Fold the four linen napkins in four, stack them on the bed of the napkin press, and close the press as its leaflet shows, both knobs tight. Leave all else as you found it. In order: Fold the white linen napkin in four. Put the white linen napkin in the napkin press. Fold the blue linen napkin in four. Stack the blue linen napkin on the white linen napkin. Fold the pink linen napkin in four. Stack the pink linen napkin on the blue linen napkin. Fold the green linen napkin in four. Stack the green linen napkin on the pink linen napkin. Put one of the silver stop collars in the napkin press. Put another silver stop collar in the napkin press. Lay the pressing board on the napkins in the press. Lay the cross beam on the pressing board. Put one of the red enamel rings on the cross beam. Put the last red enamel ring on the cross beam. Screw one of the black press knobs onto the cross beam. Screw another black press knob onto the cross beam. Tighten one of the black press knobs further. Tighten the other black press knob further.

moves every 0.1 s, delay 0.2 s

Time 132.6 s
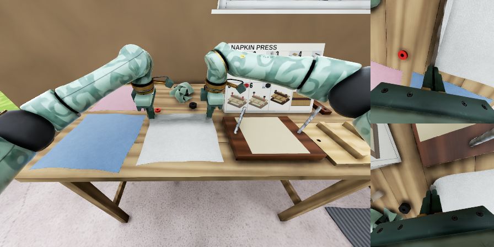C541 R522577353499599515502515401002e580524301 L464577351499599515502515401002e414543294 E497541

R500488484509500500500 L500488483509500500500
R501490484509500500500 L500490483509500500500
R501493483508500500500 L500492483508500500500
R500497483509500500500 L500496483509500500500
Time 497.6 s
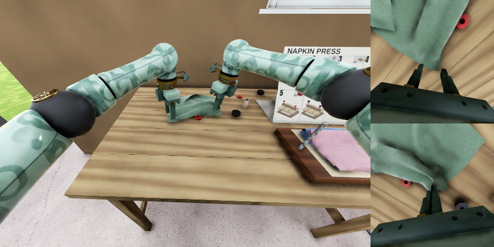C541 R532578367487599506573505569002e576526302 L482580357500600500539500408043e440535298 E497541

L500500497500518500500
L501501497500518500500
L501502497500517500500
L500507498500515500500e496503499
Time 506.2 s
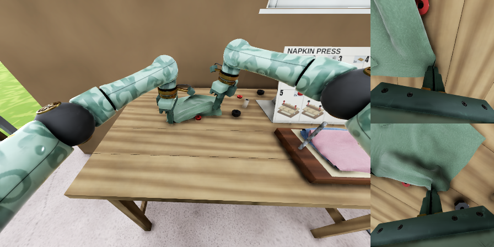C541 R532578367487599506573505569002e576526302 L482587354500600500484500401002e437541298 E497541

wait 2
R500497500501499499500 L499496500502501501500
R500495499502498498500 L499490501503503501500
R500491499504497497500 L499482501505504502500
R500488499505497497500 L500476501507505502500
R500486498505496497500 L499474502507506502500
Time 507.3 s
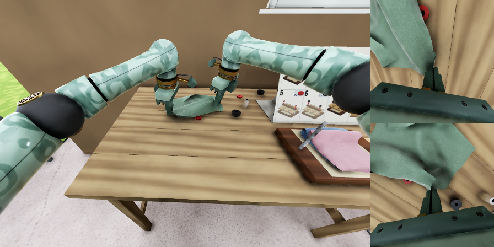C541 R531570367494599515566492574002e579520300 L481573356497599514473513405002e433534298 E497541

R499481497508497497500 L496476503508507502500
R498479497508497498500 L496475503509507503500
R496477497509497499500 L495475504509507503500
R495476497509497499500 L494476504509507502500
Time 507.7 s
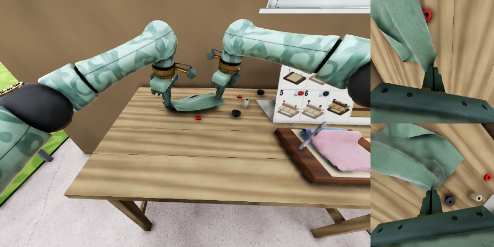C541 R531562366497596526562481576002e582516298 L480562357495596526463523410002e429529297 E497541

R495475497509497498500 L493476504509507502500
R495474496509497498500e505485492 L493476504509507503500
R495473496509498499500 L493476503509507503500
R495474496509498499500 L493476502509507502500
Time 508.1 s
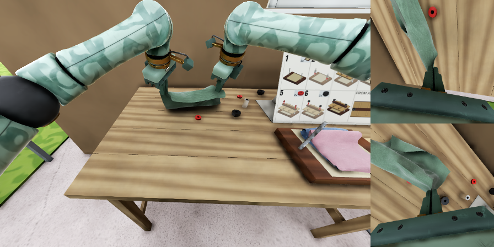C541 R529552365498592539558469576002e585510295 L477551360495592540452533418002e425526296 E497541

R494475496509497498500 L493476501509507502500
R495475496508498498500 L494476500508506502500
R496474496507499499500 L495475499507505502500
R496475495506500499500 L495475499506504502500
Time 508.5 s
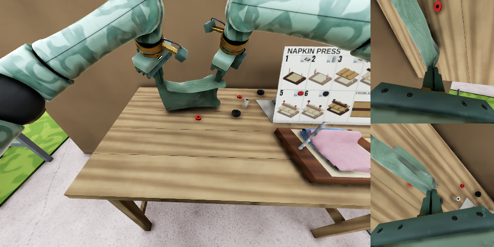C541 R527540364498586552554458573002e586505292 L474541361497585552443541429002e420524295 E497541

R495476495506500498500 L495476499505504502500
R495476495506500498500 L495476499505504502500
R496475495506500499500 L495475498506504502500
R496475494506500499500 L495475497506504502500
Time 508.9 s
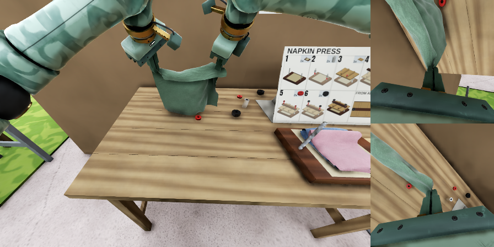C541 R525530362499580560553450568002e585500290 L472530360498580560437545437002e418520293 E497541

R496476494505500499500 L495475497506504502500
R495475494505500499500 L495475497506504502500
R495476494505500498500 L496477497505504502500
R497480495505500499500 L497481497504503502500
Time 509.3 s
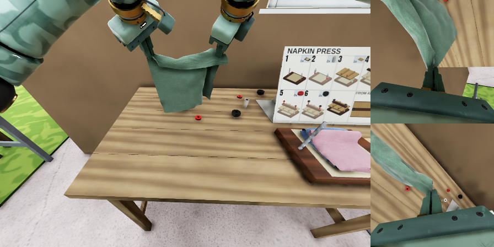C541 R523520360500576565552444564002e584496288 L470520360499575566432548444002e417517292 E497541

R498486496504500500500 L498486497503502501500
R499493498 L499493498
hold
L500499499
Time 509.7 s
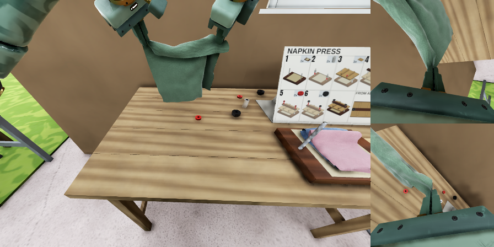C541 R522511358501571571551439560002e582493286 L468512359501571571429550451002e415514291 E497541

hold
hold
hold
hold
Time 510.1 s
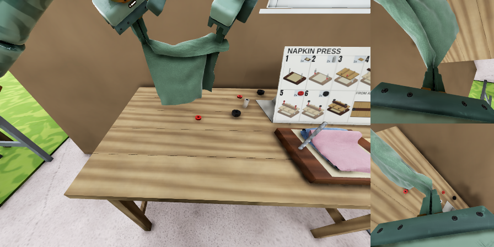C541 R521511358501571571551439560002e582493286 L468512358501571570429550451002e415514291 E497541

hold
hold
hold
hold
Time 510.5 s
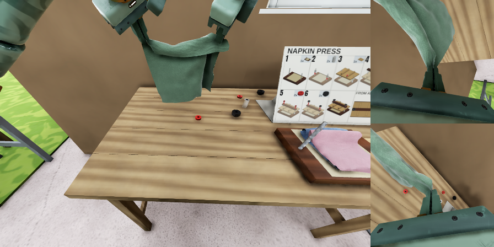C541 R522511358501571570551439560002e582493286 L468512358501571570429550451002e415514291 E497541

hold
hold
hold
hold
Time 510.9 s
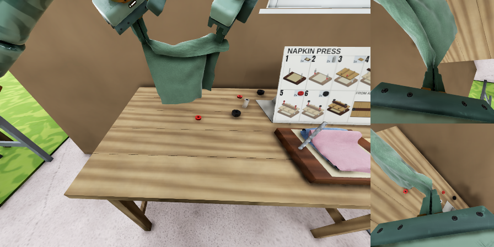C541 R522511358501571570551439560002e582493286 L468512358501571570429550451002e415514291 E497541

hold
hold
hold
hold
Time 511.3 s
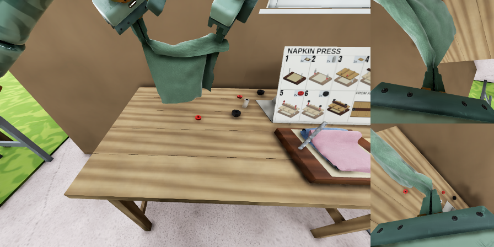C541 R522511358501571570551439560002e582493286 L468512358501571570429550451002e415514291 E497541

hold
hold
hold
hold
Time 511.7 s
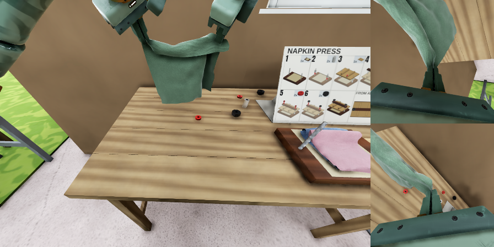C541 R522511358501571570551439560002e582493286 L468512358501571570429550451002e415514291 E497541

B500503500
B500513498
B500528495
B500540493
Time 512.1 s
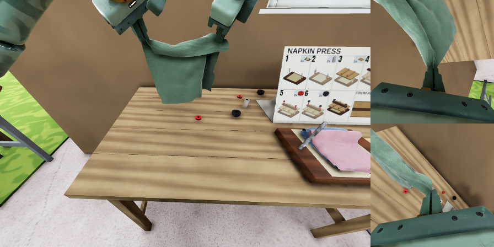C541 R521511358501571570552439560002e582493286 L468512358500571570429550451002e415514291 E497541

B500546493
B500542494
B500532495
B500516497
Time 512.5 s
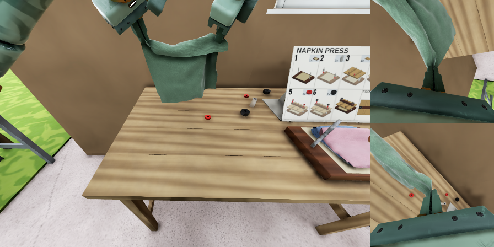C541 R521511358501571570551439560002e581493285 L468512358501571570429550451002e414514291 E497541

R503499499500500500500
hold
hold
hold
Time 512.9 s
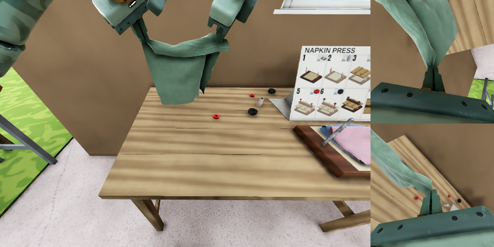C541 R522511358502571570551439560002e582493286 L468512358501571570429550451002e416514291 E497541

hold
hold
hold
hold
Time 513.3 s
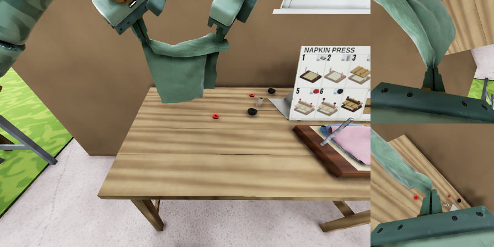C541 R521511358502571570551439561002e582492286 L468512358501571570429550451002e415514291 E497541

hold
hold
hold
hold
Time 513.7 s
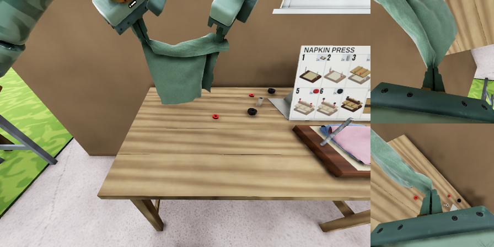C541 R522511358501571570551439561002e582493286 L468512358501571570429550451002e415514291 E497541

hold
hold
hold
hold
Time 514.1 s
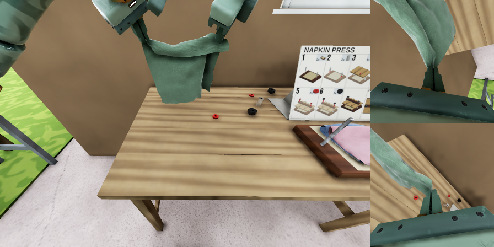C541 R522511358501571570551439560002e582493286 L468512358501571570429550451002e415514291 E497541

hold
hold
hold
hold
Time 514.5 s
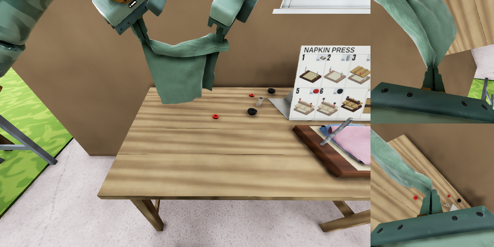C541 R522511358501571570551439560002e582493286 L468512358501571570429550451002e415514291 E497541

hold
hold
hold
hold
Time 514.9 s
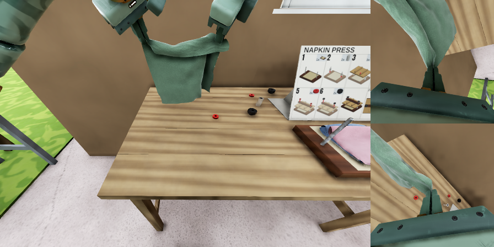C541 R522511358501571570551439561002e582493286 L468512358501571570429550451002e415514291 E497541

hold
hold
hold
hold
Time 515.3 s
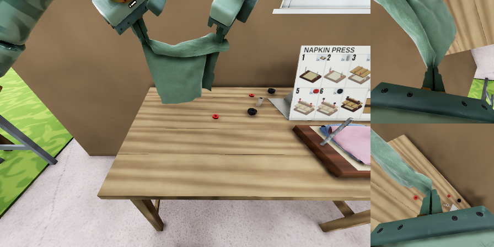C541 R521511358501571570551439561002e582493286 L468512358501571570429550451002e415514291 E497541

hold
hold
hold
R498501507 L498501506
R496504515499499500500 L495503513499499500500
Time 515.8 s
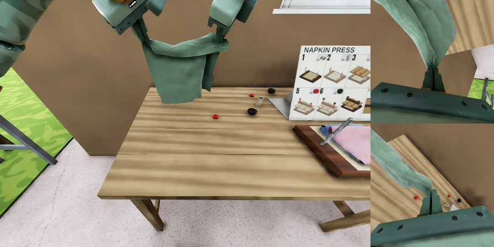C541 R522511358501571570551439561002e582493286 L468512358501571570429550451002e415514291 E497541

R494508522 L492507519
R493509525500499500500 L491509522499499500500
R494511523499498500500 L491510521
R494512519 L492511517500499500500
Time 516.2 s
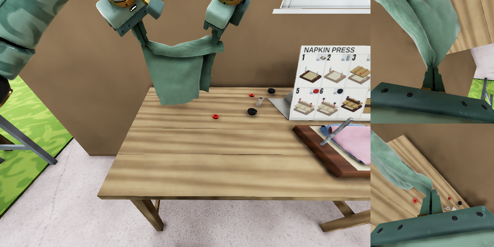C541 R519514367501572569550440562002e576496290 L465515366500573569429549448002e418517292 E497541

R495513514500498500500 L493513512499499500500
R496514510499498500500 L494514507498499500500
R498516504497499500500 L495515502497499500500
R498517499495499500500 L496517499495499500500
